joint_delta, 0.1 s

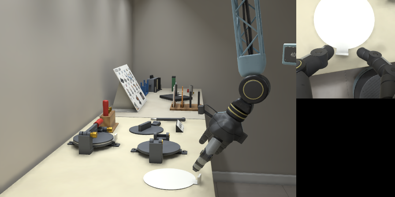R joints -8 58 11 125 58 -41 85, 621 50 972, 41 -35 -84, -65 -76 0, 43, tips 0 -34 176, 30 125 157, 0 32 178, -30 124 157. Torso joints 792. Camera 1141 934 1345, -36 -92 -17, -93 36 0

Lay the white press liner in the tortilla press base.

R493518502481516501498501t500500500i500501500m500499500r500500500
